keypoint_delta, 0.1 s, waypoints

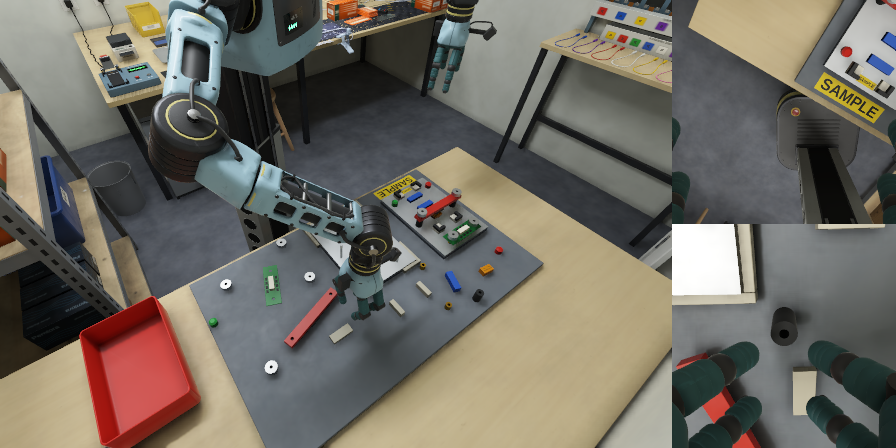R 38 643 348, -7 100 -5, 56 0 -83, 27, tips 18 -21 131, 19 21 131, -19 21 131, -19 -22 131. L 283 401 878, 0 100 0, -42 0 -91, 112, tips 19 66 131, 19 -66 131, -19 -66 131, -19 66 131. Base. Camera 716, -1 75 66, 100 1 0

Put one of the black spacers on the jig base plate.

R501520501502500494497500502t500502500i500498500m500498500r500503500 L500500501501500499501501499 B500500500
